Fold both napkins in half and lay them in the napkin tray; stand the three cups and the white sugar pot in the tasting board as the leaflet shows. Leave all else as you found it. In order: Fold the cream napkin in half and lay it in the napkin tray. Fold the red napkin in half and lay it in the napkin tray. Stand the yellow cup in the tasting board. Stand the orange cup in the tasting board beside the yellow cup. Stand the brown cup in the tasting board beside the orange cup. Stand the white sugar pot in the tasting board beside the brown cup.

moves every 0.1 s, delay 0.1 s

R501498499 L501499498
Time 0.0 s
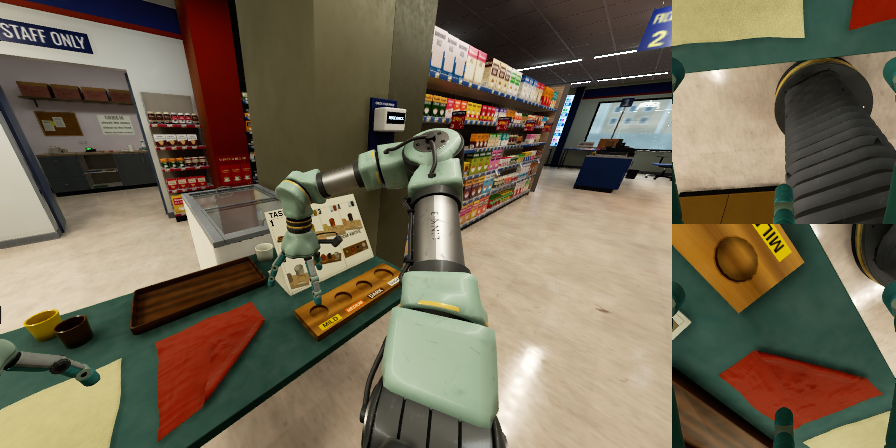C522 R478589371500600500455500411142t500418647i571541647m429541647e543511349 L400583285500600500545500589142t500582647i571459647m429459647e396529215 E437522

E509503
E532509
E565518
E599528
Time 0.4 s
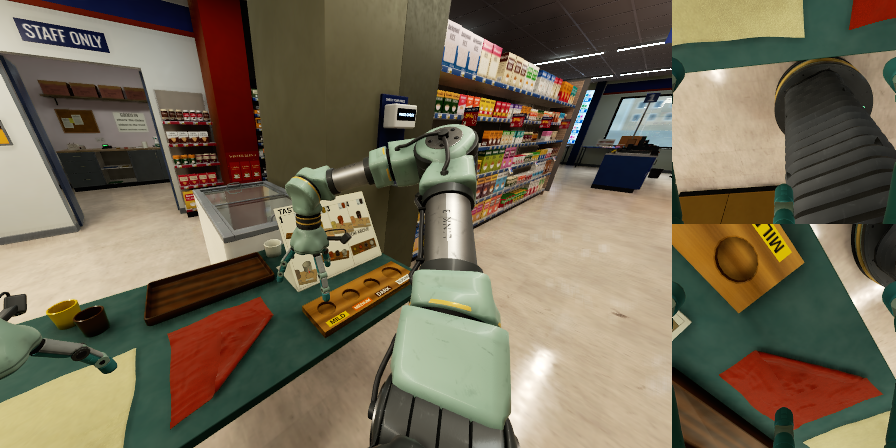C523 R487588372500600500449500414142t500418647i571541647m429541647e551510346 L404583292500600500551500586142t500582647i571459647m429459647e395528222 E441523

R500499498 E626535
E640539
E640539
E625535
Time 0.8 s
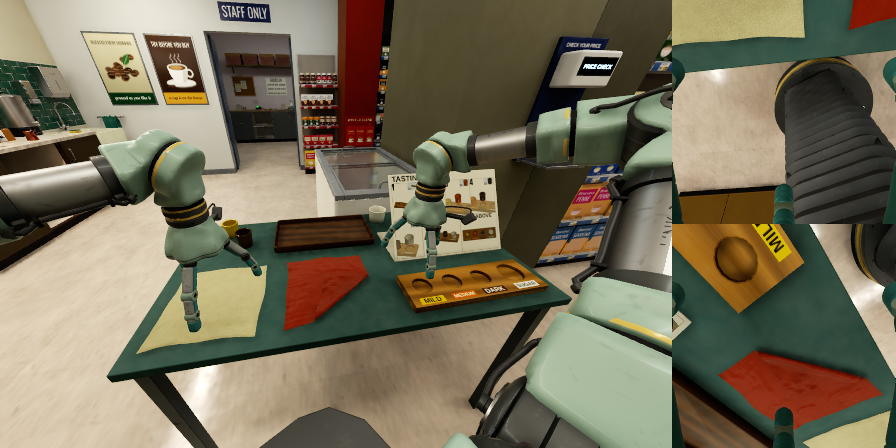C531 R561585361500600500413500450142t500418647i571541647m429541647e603507307 L449580332500600500586500550142t500582647i571459647m429459647e407525275 E471531

E598527
E561517
hold
hold
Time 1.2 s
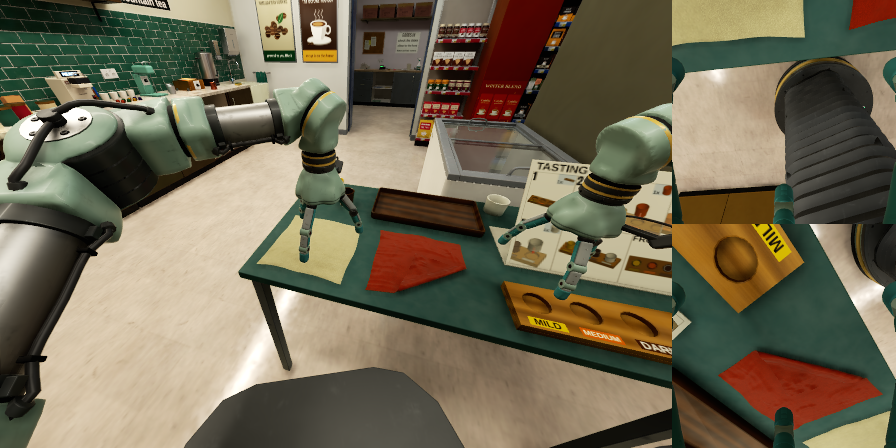C537 R609583327500600500401500488142t500418647i571541647m429541647e626504261 L494577345500600500599500512142t500582647i571459647m429459647e433522309 E494538

hold
hold
hold
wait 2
B506499499
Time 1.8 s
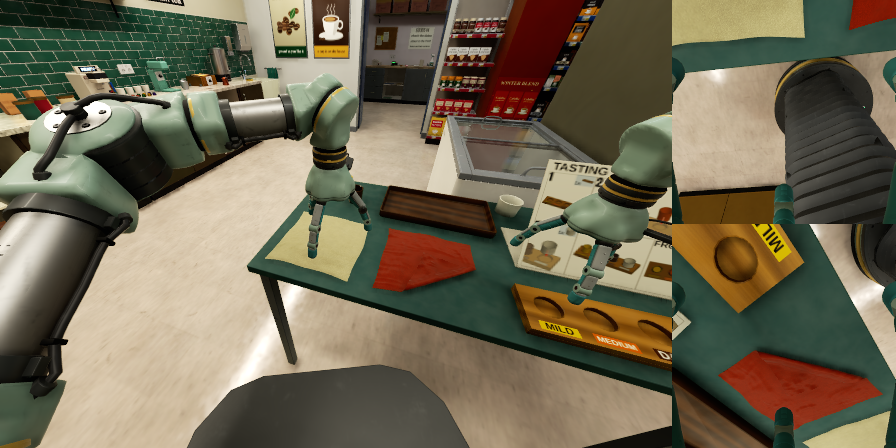C538 R611583325500600500401500490142t500418647i571541647m429541647e627504259 L497577345500600500599500510142t500582647i571459647m429459647e435522311 E495538

B516497496
B528494493
B538492491
L500501504 B546490490
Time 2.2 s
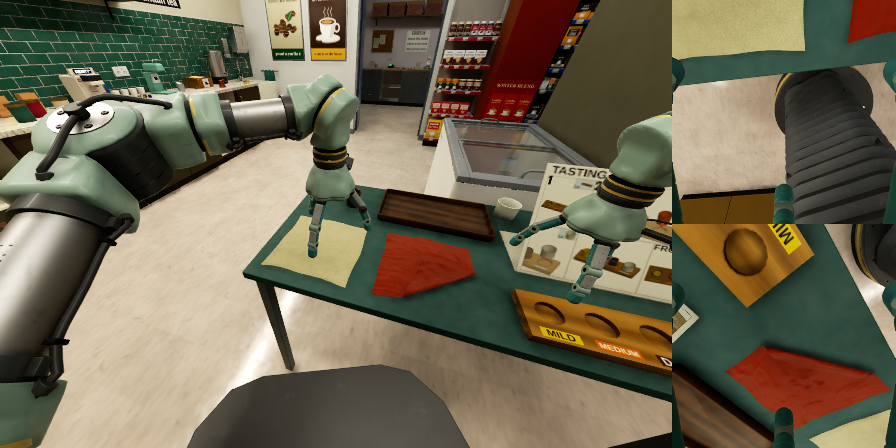C537 R611582326500600500401500490142t500418647i571541647m429541647e627504260 L497577346500600500600500510142t500582647i571459647m429459647e435523311 E495538

B549489490
B548490490
B543491490
B535493491
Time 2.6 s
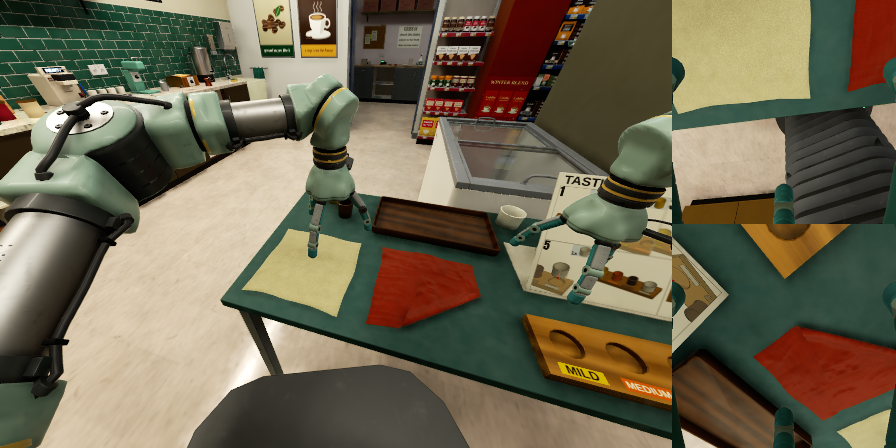C538 R611583325500600499401500490142t500418647i571541647m429541647e627504256 L497577345500600499599500510142t500582647i571459647m429459647e435522307 E495538

B524495494
B512497497
hold
R499497496
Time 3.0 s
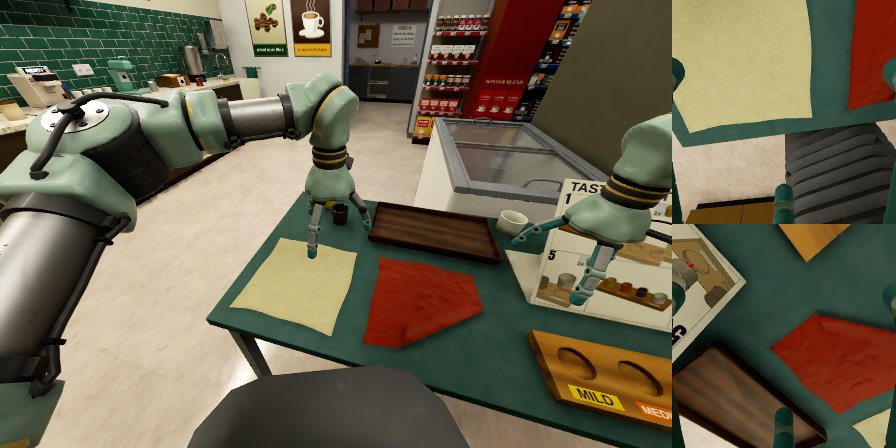C538 R611583324500600500401500490142t500418647i571541647m429541647e627504256 L497577344500600499599500510142t500582647i571459647m429459647e435522309 E495538

hold
hold
hold
hold
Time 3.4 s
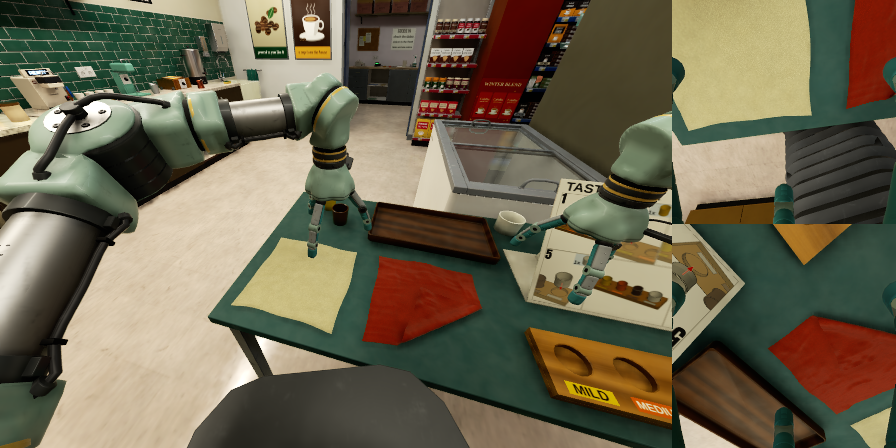C538 R611582325500600500401500490142t500418647i571541647m429541647e627504259 L497577346500600500599500510142t500582647i571459647m429459647e435522311 E495538

hold
hold
hold
hold
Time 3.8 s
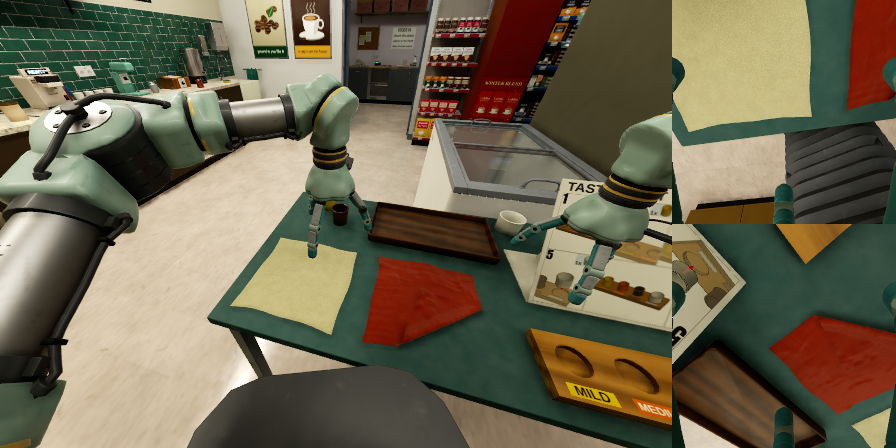C538 R611582325500600500401500490142t500418647i571541647m429541647e627504259 L497577345500600500599500510142t500582647i571459647m429459647e435522311 E495538

hold
hold
hold
R500498497
R501498495500501500500
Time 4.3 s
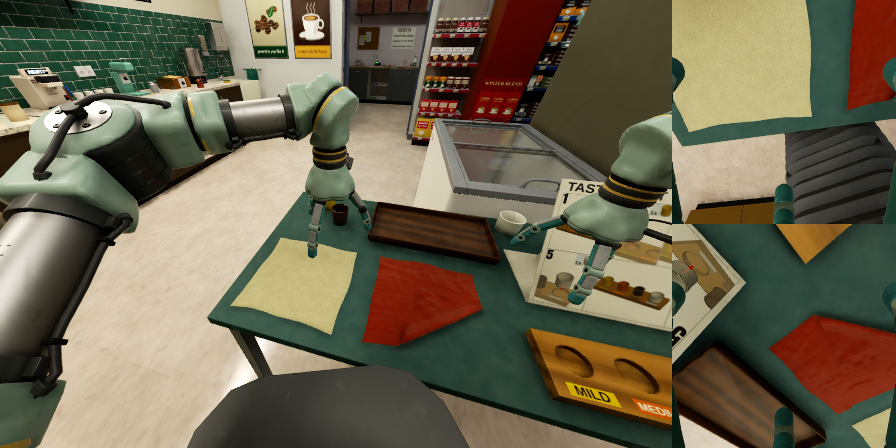C538 R611583325500600500401500490142t500418647i571541647m429541647e627504259 L497577345500600500599500510142t500582647i571459647m429459647e435522311 E495538

R502498493501501501500
R504498491501502501500
R505499489501503502500
R506499486501503502500e510510487
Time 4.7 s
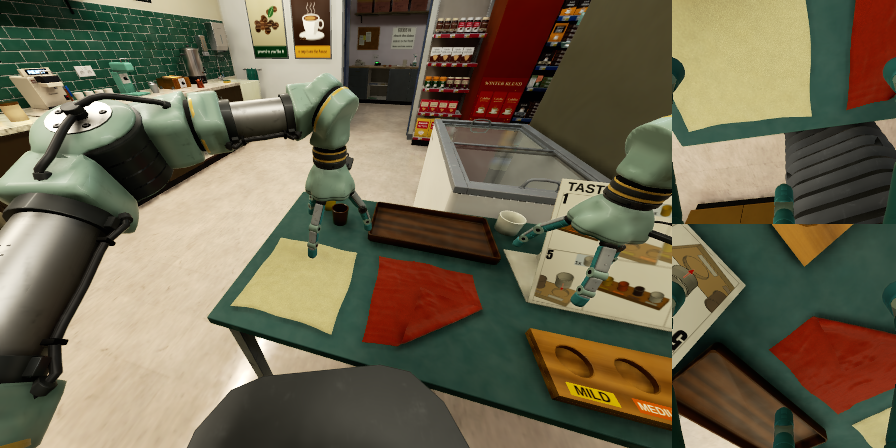C538 R612582323499600501400499491142t500418647i571541647m429541647e629505256 L497577345500600500599500510142t500582647i571459647m429459647e435522311 E495538

R506501484501503503500e512513484
R505501483501503503500e513516482
R504503482501504504500e513518481
R503504481501504504500e514520480
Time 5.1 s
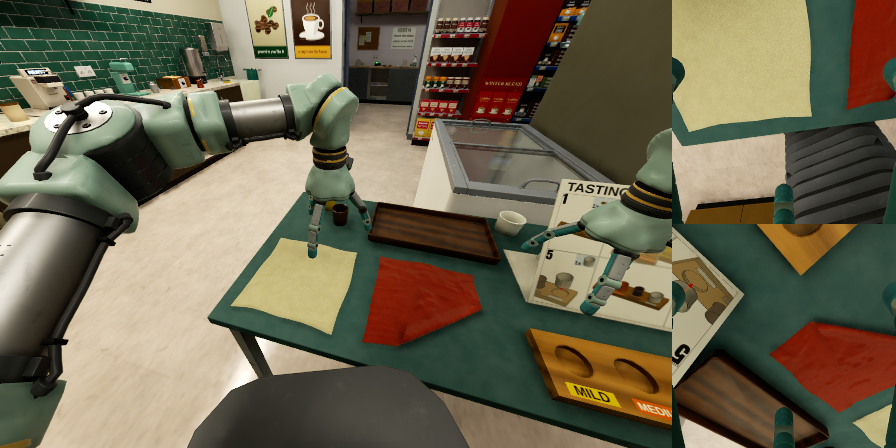C538 R614583320496600502400496494142t500418647i571541647m429541647e631508251 L497577345500600500599500510142t500582647i571459647m429459647e435522311 E495538

R501506481501504505500e515523480
R499507481502503506500e515526480
R496510482502502506500e515530482
R492511483502501507500e515533484
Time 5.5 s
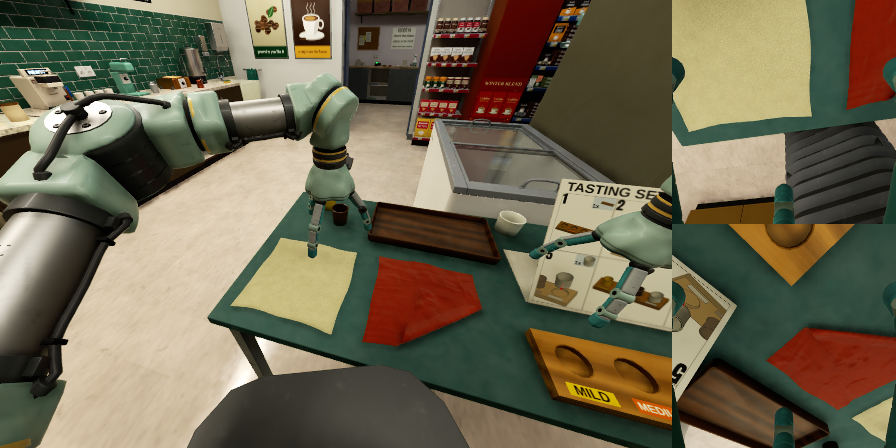C538 R615585314491600503400491498142t500418647i571541647m429541647e636514244 L497577345500600500599500510142t500582647i571459647m429459647e435522311 E495538

R489512485501500507500e515536486
R485512487501499507500e514538491
R481513490502497507500e513541495
R477512493502496507500e512541498
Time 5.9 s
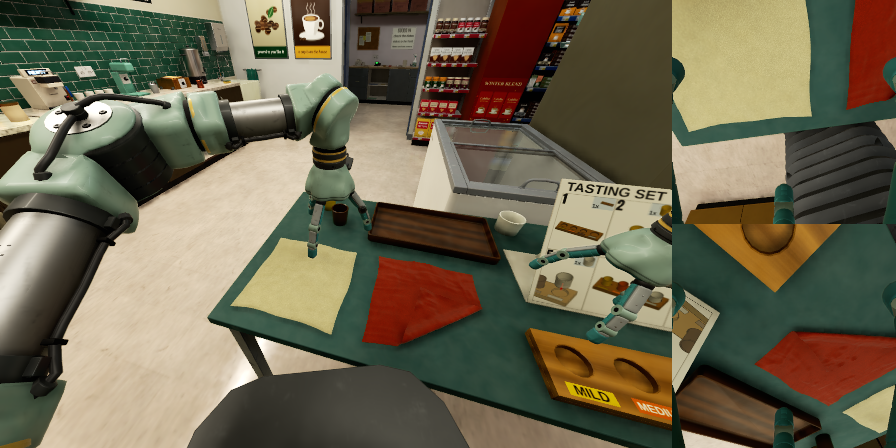C538 R612589310483598505401483499142t500418647i571541647m429541647e640525239 L497577346500600500599500510142t500582647i571459647m429459647e435522311 E495538

R474511495502495506500e510541504
R471509498503494506500e508541510
R468508500503492505500e507540514
R465506503504490505500e505539520
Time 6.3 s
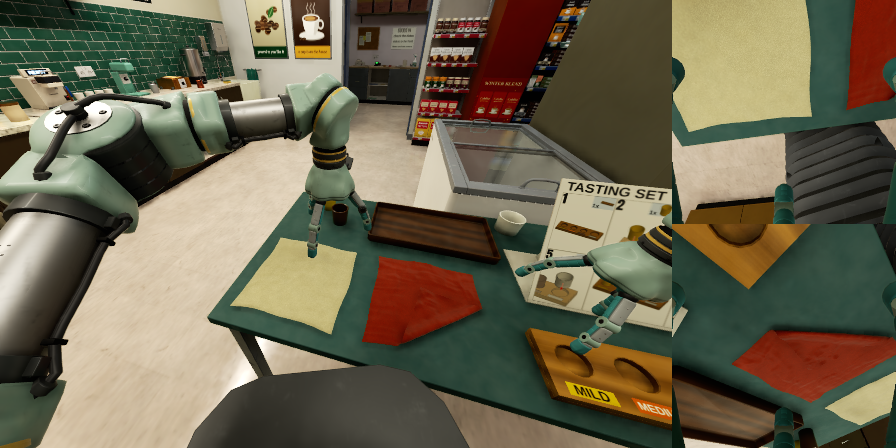C538 R605593308476597507403477494142t500418647i571541647m429541647e644536238 L497577346500600500599500510142t500582647i571459647m429459647e435522311 E495538

R460504506504487504500e503536529
R454502511504482504500e500535539
R446500515504476505500e496534552
R438497518505470505500e490530564 Le502501500
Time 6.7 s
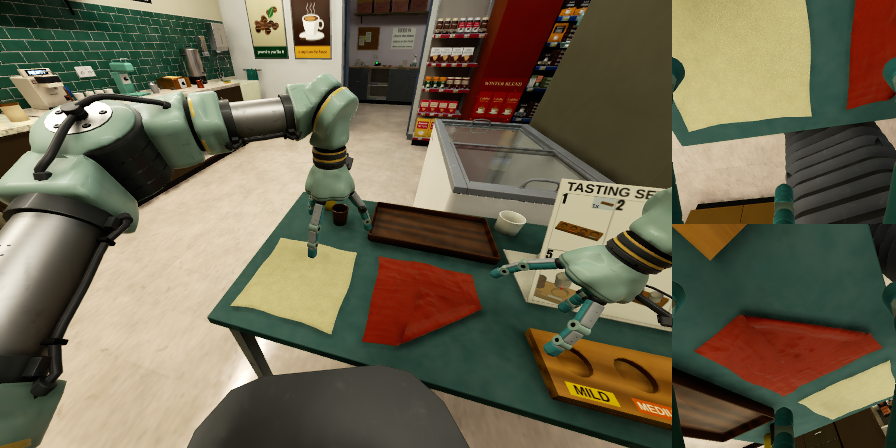C538 R593595310470595507406472481142t500418647i571541647m429541647e645548245 L497577346500600500599500510142t500582647i571459647m429459647e435522311 E495538

R433493519505466505500e485524572
R432489518506463503500e478512577
R433485515506462500500e473501578
R437482511507463497500e469492574
